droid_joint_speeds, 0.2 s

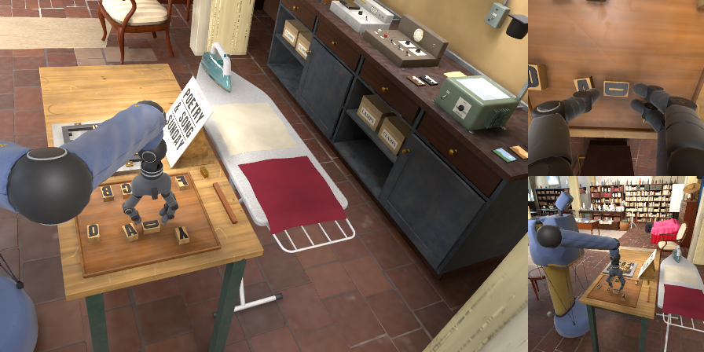R joints 111 46 -119 114 -71 8 156, 699 -274 927, 0 1 -100, 100 1 0, 54, tips 0 -39 176, 15 38 178, -15 37 178. Torso joints 678. Base. Camera 506 -1172 1917, 40 65 -64, 91 -38 18

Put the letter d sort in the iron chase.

[-0.02, 0.00, 0.00, -0.01, 0.01, -0.02, 0.00, 0.63, 0.000, -0.011, 0.005, 0.000, 0.006, 0.000, 0.000, 0.014, 0.001, 0.000, 0.000, 0.000, 0.00]
